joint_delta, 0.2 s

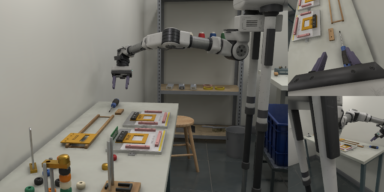R joints -26 103 112 73 100 103 -135, 850 66 109, -2 67 -74, 100 3 0, 60. Torso joints 672. Base. Camera 486 1750 425, 13 -97 -21, -99 -14 -1

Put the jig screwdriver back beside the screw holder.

done
